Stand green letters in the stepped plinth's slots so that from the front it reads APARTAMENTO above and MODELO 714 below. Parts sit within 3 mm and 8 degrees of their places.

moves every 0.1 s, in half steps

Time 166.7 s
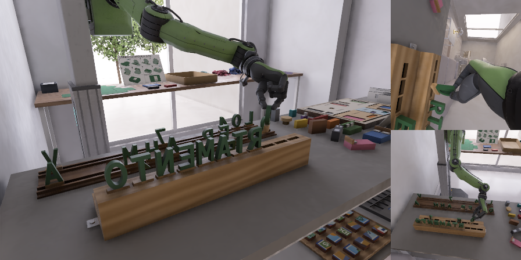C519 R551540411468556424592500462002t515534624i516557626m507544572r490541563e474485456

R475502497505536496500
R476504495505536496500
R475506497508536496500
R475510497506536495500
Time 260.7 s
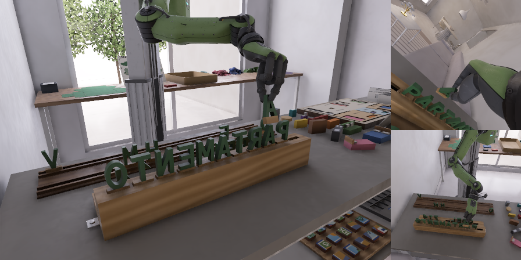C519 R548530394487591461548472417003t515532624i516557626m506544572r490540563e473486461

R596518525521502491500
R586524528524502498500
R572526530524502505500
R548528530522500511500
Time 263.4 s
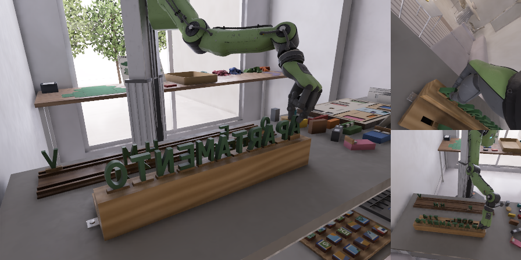C519 R568548407475596492547505412003t515532624i516557626m506544572r490540563e507495472

hold
hold
hold
hold
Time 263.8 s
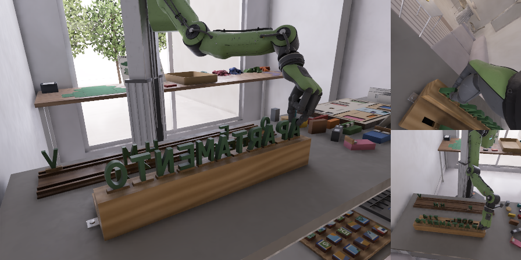C519 R569549407475596492547505412003t515532624i516556626m506544572r490540563e507496472

hold
Ri500499500
Rt500501500
Rt500499500i500501500
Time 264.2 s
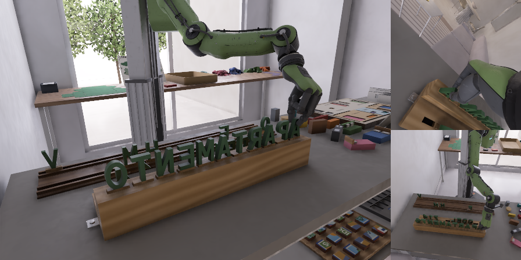C519 R569549407475596492547505412003t515532624i516557626m506544572r490540563e507496472

Rt500498500i500502500
Rt500496500i500504500
Rt500495500i499505500
Rt500494500i499509500m500500501r500500501
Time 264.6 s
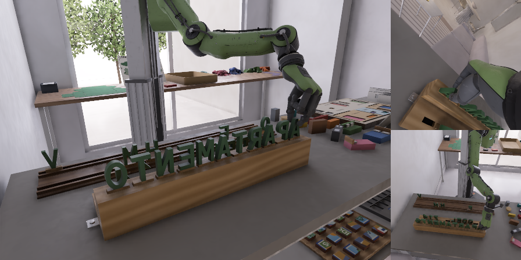C519 R569549407475596492547505412007t515529624i516559626m506544572r490540563e507496472

Rt500497500m500500502r500500502
Rt500499500
hold
Rm500500501r500500501
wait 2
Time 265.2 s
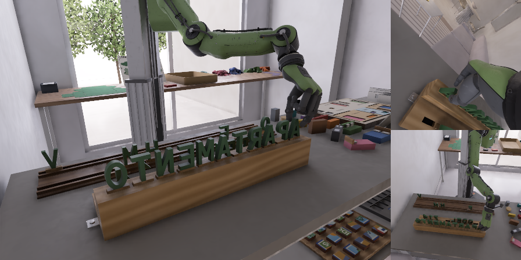C519 R569549407475596492547505412015t515525624i515567626m506544574r490540566e507496472

R500496500
R500482500e500484500
R500468500e500468500
R499464502e500462500
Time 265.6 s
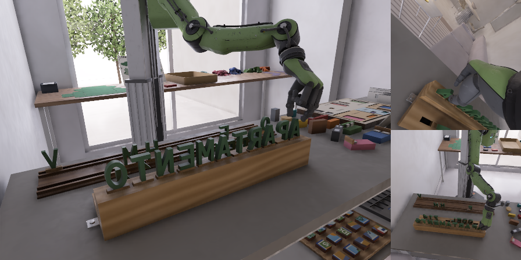C519 R569544407475596492547505412015t515525624i515567626m506544574r490540566e507493472

R499476502e499474502
hold
hold
R510496527498498493500
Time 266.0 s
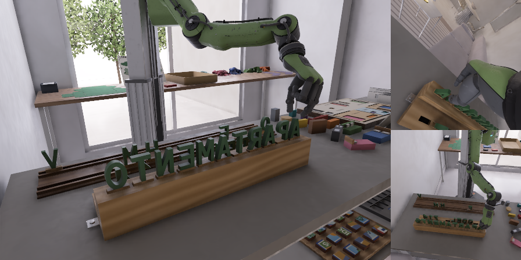C519 R569542407475596491547504412015t515525624i515567626m506544574r490540566e507489472

R516492559495498484500
R513500581495498479500
R506508591500496480500
R501518597503496480500
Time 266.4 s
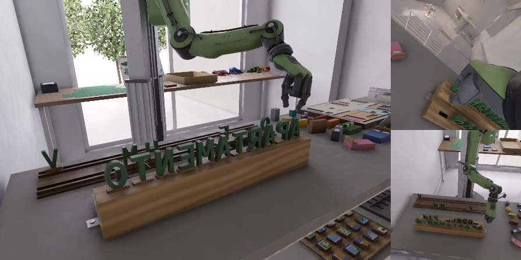C519 R571543425490599489549495413015t515525624i515567626m506544574r490540566e496499476

R496526601507496478500
R492530603509498477500
R489528603514498478500
R487530602517500477500
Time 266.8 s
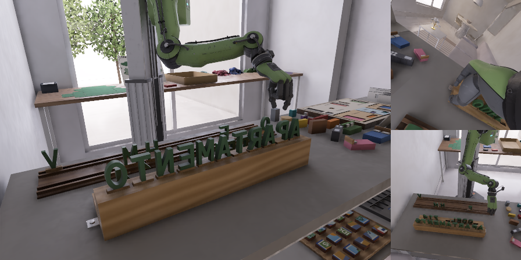C519 R570549447507600496550493413015t515525624i515567626m506544574r490540566e482507483

R482532599518500479500
R481534590519500481500
R483534577517500483500
R489540552514500488500
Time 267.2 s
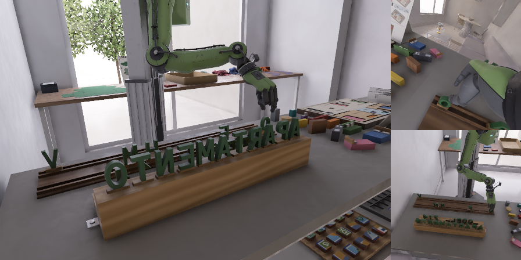C519 R566556465521597509549498413015t515525624i515567626m506544574r490540566e470512491

R496542526509500494500
R500540510
R502532504503498500500
R502516501
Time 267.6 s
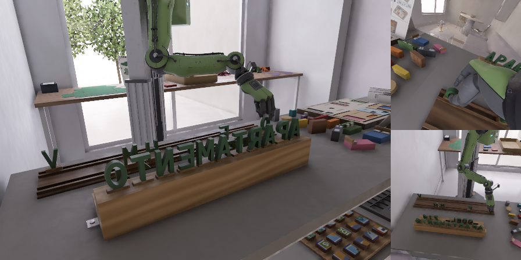C519 R566563467522597513549500413015t515525624i515567626m506544574r490540566e469513495

R500504500
hold
hold
Rt500506500i500494500
hold
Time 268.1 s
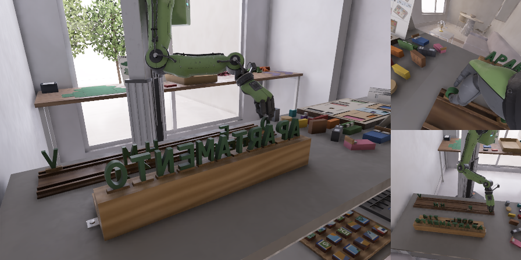C519 R566564467522597513549500413011t515528625i515565626m506544574r490540566e469513495

Rt500505500i500493500
Rt500505500i500493500
Rt500504500i501493500
Rt500505500i501493500
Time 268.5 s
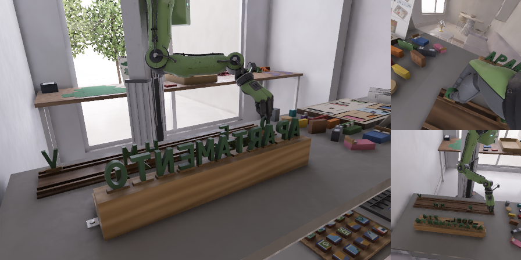C519 R566564467522597513549500413003t515533625i516558626m506544574r490540566e469513495

Rt500502499i500496498
Rm500500499r500500499
R499492502i501497498m500500498r500500498
R500478503499500502500
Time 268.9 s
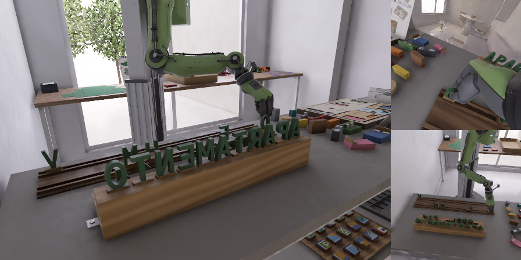C519 R566563468522597513549500413003t515532624i516556625m506544573r490540565e469513495

R498464496497502500500m500500498
R491458481494504495500
R480460460491506491500
R466462438491508486500
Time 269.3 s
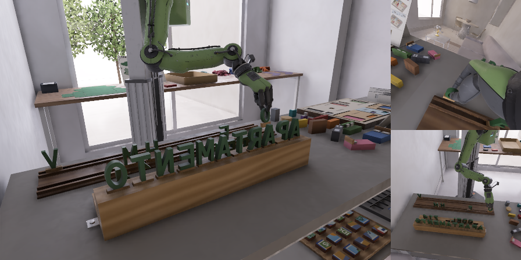C519 R564555463525596508547495412003t515532624i516556625m506544572r490540564e465510489

R459462423489506485500
R454466417489504485500
R455468413489500487500
R456468411489498492500
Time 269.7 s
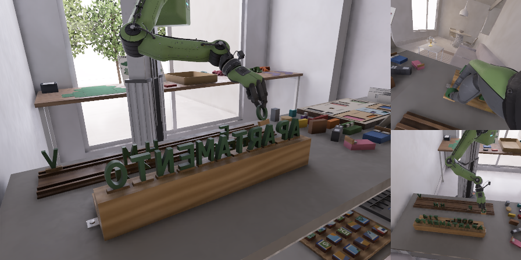C519 R554546443537593498543481412003t515532624i516556625m506544571r490540564e453495472

R456470411491494496500
R457474409490492500500t502503500r500500499
R457478409492492504500
R456482411494492508500
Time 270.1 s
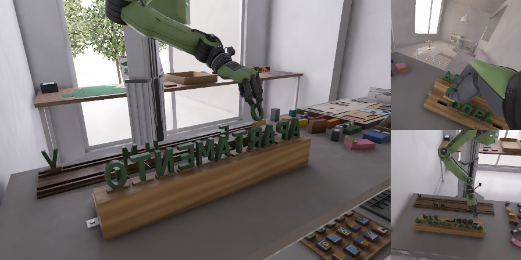C519 R545541425537593495548477415003t516532625i516556626m506544571r490540563e449471456

R452490413497492510500
R445496415501494513500
R439502418503496517500
R432506423504496515500
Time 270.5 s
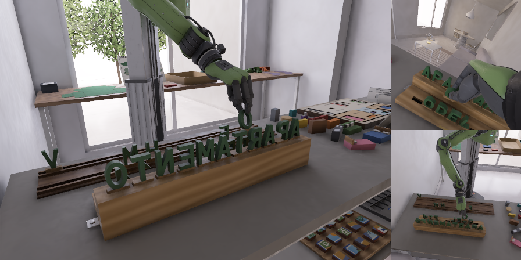C519 R532541404526596498555483418003t516532625i516556626m506544571r490540563e455451448

R428510430507498515500
R421510435507500515500t499503499
R421510445508502513500
R425510457508506506500
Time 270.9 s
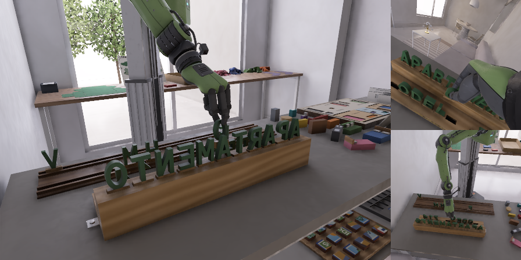C519 R515543391518598503556493417003t515533625i516557626m506544571r490540563e457446446

R434512472509508501500
R445516490510510497500
R460518503511508495500
R476518512512506494500
